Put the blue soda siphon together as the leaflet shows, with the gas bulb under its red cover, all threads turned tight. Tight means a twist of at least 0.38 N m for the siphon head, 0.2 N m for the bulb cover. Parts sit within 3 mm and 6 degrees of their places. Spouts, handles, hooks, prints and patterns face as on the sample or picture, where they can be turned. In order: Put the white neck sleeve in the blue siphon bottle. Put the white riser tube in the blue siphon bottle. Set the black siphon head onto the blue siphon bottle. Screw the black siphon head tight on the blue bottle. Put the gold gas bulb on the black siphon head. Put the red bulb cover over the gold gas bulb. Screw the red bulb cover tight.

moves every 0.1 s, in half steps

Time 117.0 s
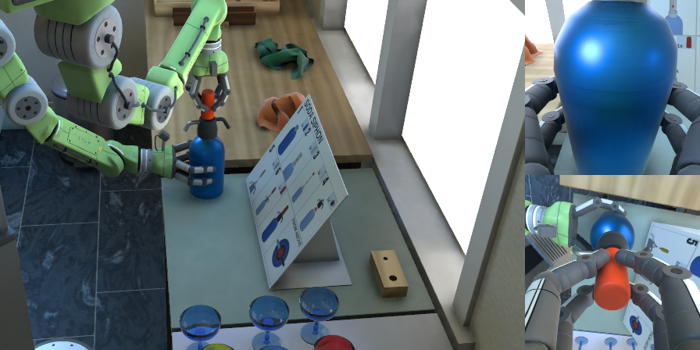C536 R479746667500600500596500527004t519490645i518510645m482511645r482489645e449708601 L480791668599509511511500401081t518550647i518452646m482451646r482549646e374728634

R498496497500528500500
Rt499507497i500490495m500489495r500510495
Rt499505498i500493497m500492497r500507497
hold
Rt499503498i500494497m500494497r500506497
Rt499497500i500501500m500501499r500499500
Rt500490501i500509501m500509501r500491501
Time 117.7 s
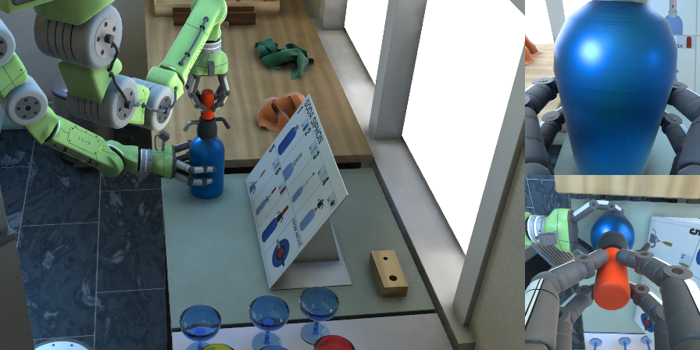C536 R479746667500600500598500520008t519488645i518512645m482512645r482487645e449709601 L480791668599508511511500401081t518550647i518452646m482451646r482549646e374728633

Rt500488501i500512501m500511501r500489501
Rt500489501i500512501m500512501r500489501 Lt500482500r500465495
Rt500495501i500507501m500506501r500494501
Rt500499500i500502500m500502500r500498500
R499500498
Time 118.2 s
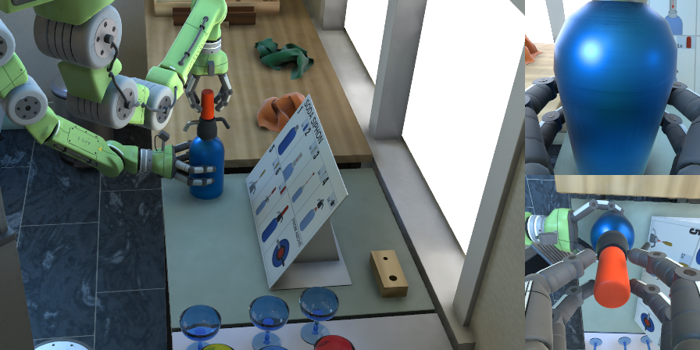C536 R479745667500600500598500520031t519476647i518524647m482523647r482477646e449709601 L480792668599509511511499401082t518550647i518452646m482451646r482549646e374728634

R499500498500486500500
R499498498502460499500
R498498497502430499500
R498498497500406500500
R498500497500392500500
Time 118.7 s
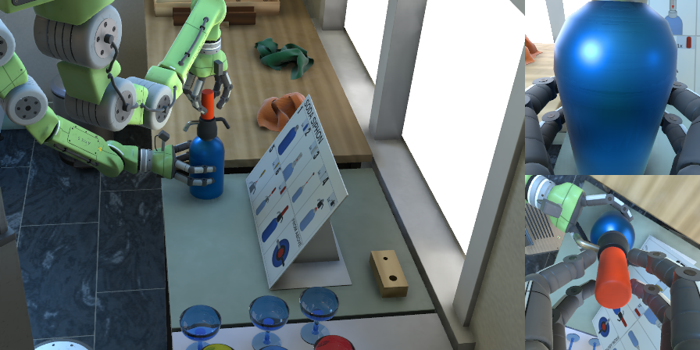C536 R479746667500600500572500569031t519477647i518523646m482523646r482477646e449708600 L480792668599509511511499401082t518550647i518452646m482451646r482549646e374728634

R499498498500388500500
R500498497500386500500
R499498498500386500500e499478498 Le503502500
R499498498500388500500
R499498498500388500500
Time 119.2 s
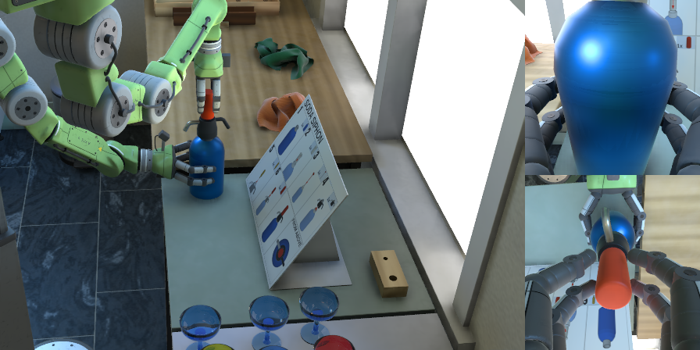C536 R479746667500600500479500598031t519477647i518523646m482523646r482477646e448703599 L480792668599509511511499401082t518550647i518452646m482451646r482549646e374729633

R499498498500386500500
R499498498500388500500
R499500498500388500500
R499500498502386499500
R499498498502386499500
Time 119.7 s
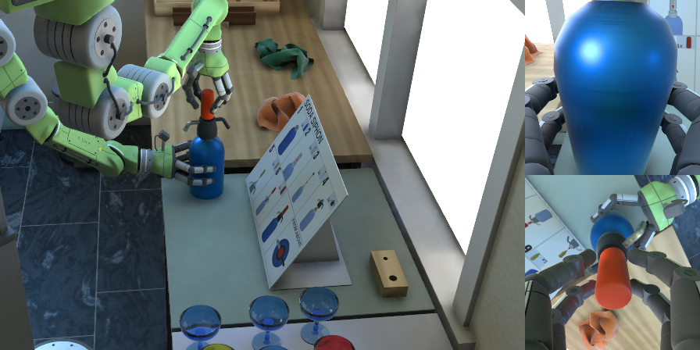C536 R479746667500600500405500532031t519477647i518523646m482523646r482477646e448700598 L480792668599509511511499401082t518550647i518452646m482451646r482549646e374729633

R498498497500388500500
R498498497500388500500e499476498 Le503502500
R500498497500388500500
R499498498500386500500
R499498498502386499500
